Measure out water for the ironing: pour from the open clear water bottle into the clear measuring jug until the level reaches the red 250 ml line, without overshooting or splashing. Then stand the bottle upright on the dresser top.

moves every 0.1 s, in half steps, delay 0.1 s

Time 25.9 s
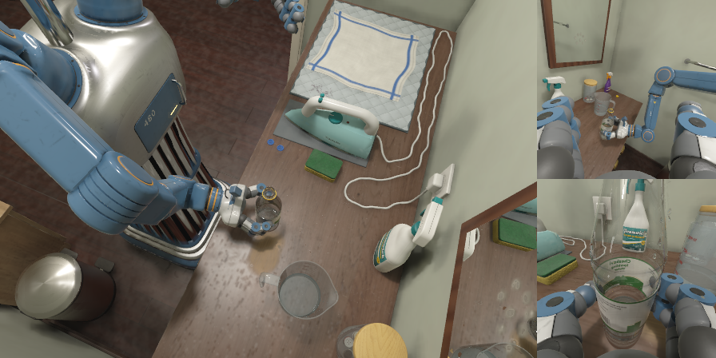C565 R501704318597521484484500401053t500461615i516536618m485536617e443622295 L497615389499507400405469499114t500572616i515429617m485429617e467541455

R500500500
Rt500507499i500493499m500493499
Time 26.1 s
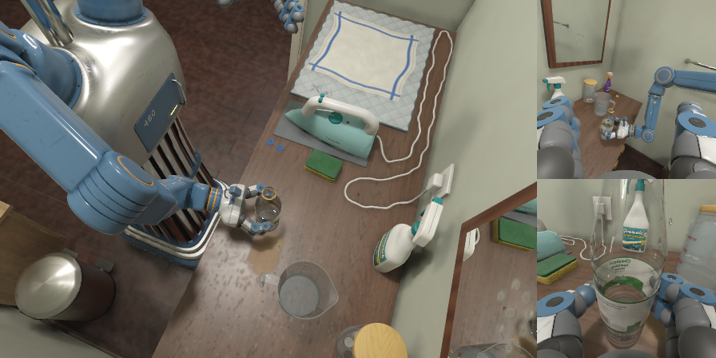C565 R501704318596521484484500401053t500461615i516536618m485536617e443622295 L497615389499507400405469499114t500572616i515429617m485429617e467541455

Rt500502500i500498500m500498500
R500500500500498500500t500499500i500501500m500501500
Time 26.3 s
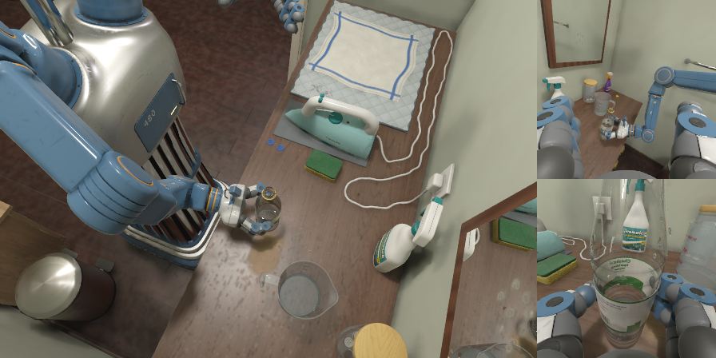C565 R501704318596521484484500401053t500460615i516536618m485536618e443622295 L497615389499507400405469499114t500572616i515429617m485429617e467541455

R497500501t500499500i500501500m500501500
R497500501500502500500t500499500i500502500m500502500
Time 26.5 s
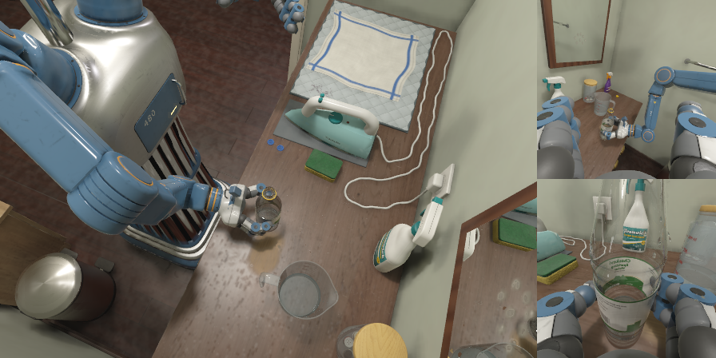C565 R501704318597521485485500401056t500459616i516537618m485537618e443621295 L497615389499507400405469499114t500572616i515429617m485429617e467541455

R497500501500502500500t500498500i500502500m500502500
R496500500500498500500t500495500i500507500m500507500
